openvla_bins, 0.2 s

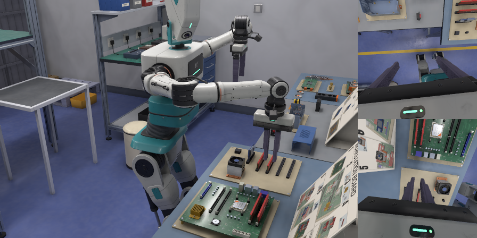R 325 135 1263, 1 92 39, -90 -16 42, 20. L 287 -201 1711, 2 92 40, -36 37 -85, 128. Base. Camera 756, -2 -92 -40

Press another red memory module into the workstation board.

139 121 162 128 128 128 39 128 128 128 128 128 128 255 128 128 128
